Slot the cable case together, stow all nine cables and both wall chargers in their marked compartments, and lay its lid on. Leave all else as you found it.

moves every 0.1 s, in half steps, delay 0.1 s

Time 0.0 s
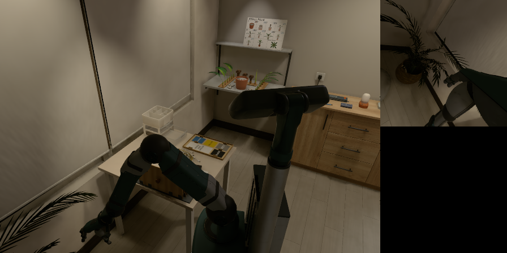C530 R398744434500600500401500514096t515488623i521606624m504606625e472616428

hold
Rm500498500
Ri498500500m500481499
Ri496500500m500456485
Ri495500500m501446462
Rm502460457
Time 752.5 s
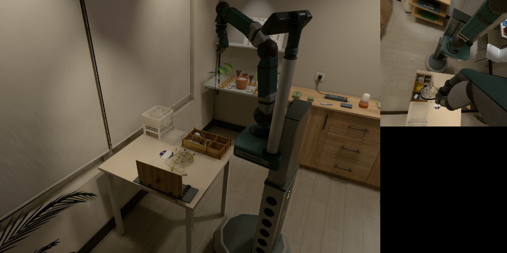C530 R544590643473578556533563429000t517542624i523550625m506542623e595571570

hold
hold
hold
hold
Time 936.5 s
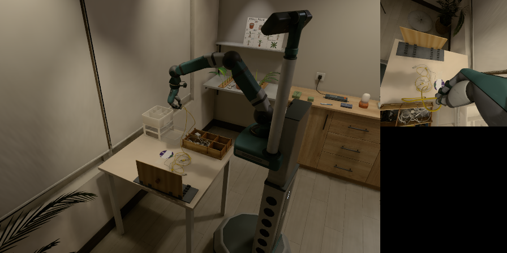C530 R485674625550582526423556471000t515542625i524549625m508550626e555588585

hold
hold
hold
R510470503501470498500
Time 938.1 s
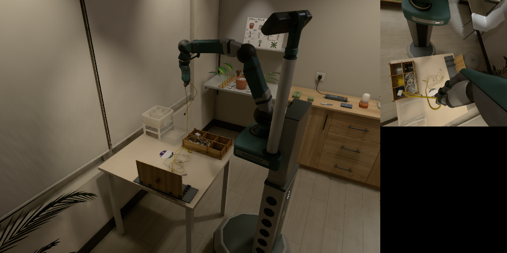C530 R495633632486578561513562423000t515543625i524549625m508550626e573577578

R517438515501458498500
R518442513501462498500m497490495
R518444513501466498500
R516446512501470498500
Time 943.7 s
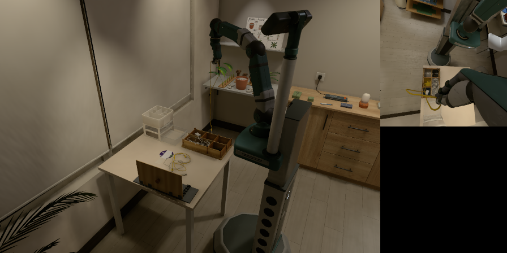C530 R540614673480578559524562426000t515543625i524549625m507549626e585576588

hold
hold
hold
hold
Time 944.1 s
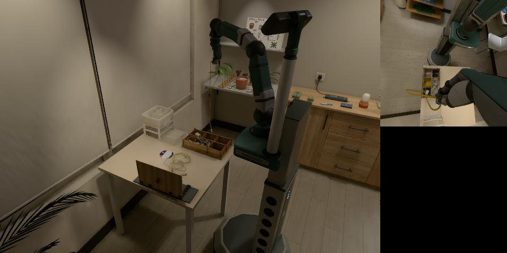C530 R540614673480578559524562426000t515543625i524549625m507549626e585576588

R498520499500502500500
R496542495
R497556494498504499500
R497554494498504499500
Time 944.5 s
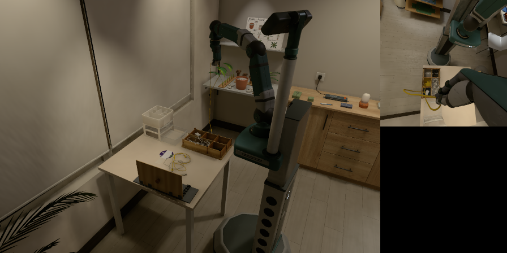C530 R540619673480578559524562425000t515543625i524549625m507549626e586576587

R496554495498508499500
R494554494498510499500
R494556494498512499500
R494554494498514499500
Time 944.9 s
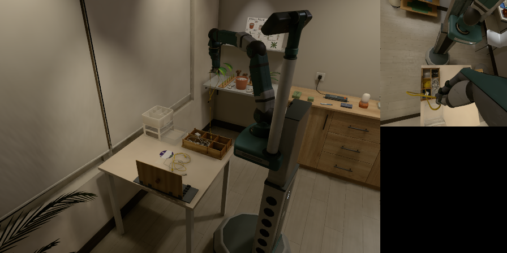C530 R539632672485579559519561423000t515543625i524549625m507549626e586575587

R498552492498516499500
R504552486498518499500
R511550481500522500500
R516546477500524500500
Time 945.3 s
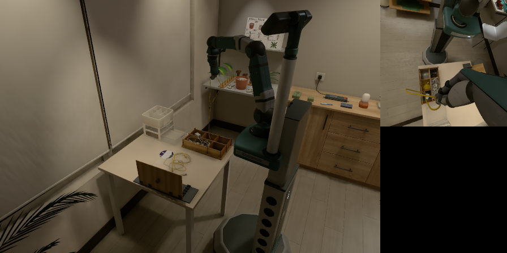C530 R539641670491580559512560421000t515543625i524549625m507549626e585575587

R517546475500524500500
R517546475500524500500
R518544478500526500500
R516546477498524499500
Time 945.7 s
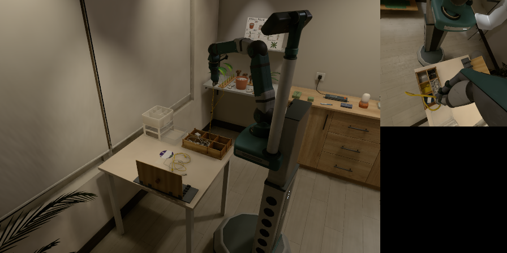C530 R543651665501580560498560420000t515543625i524549625m507549626e587574584

R506546482498520499500
R491548488500516500500
R475544495
R465540500
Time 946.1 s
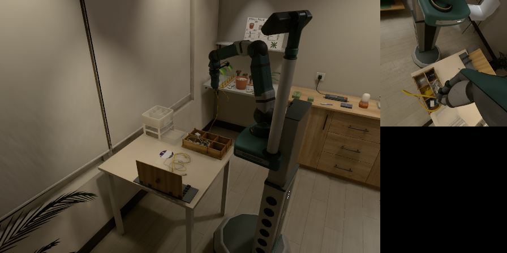C530 R544662661511580559485560422000t515543625i524549625m507549626e585575585

R460538505500500500500
R459540506
R460538505500502500500
R460538505
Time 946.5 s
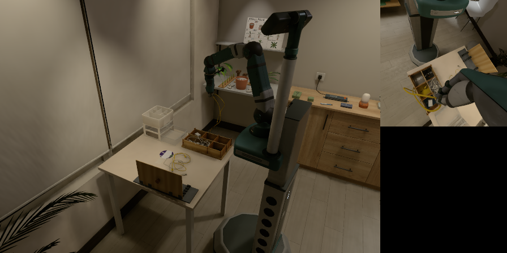C530 R537669662512580559485560421000t515543625i524549625m507549626e581577589

R460538505
R463536504
R477524503
hold
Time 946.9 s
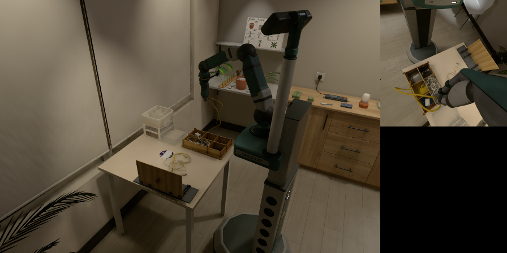C530 R528678663512580559484560422000t515543625i524549625m507549626e574581594

hold
R501498498
hold
hold
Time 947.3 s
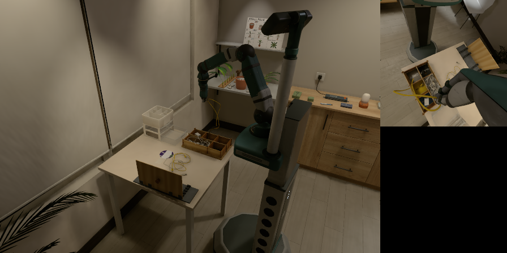C530 R528678663512580559484560422000t515543625i524549625m507549626e574581594

hold
hold
hold
hold
